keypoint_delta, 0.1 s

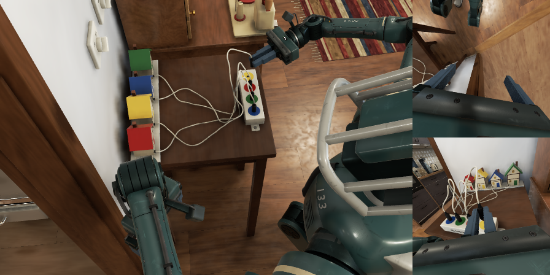R 107 919 849, -88 19 -44, -44 3 90, 12. L -124 764 279, 0 100 0, -52 0 -85, 110. Base. Camera 1769, -4 84 53, 100 4 0

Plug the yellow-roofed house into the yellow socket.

R491527497495481506504479485 L500500500
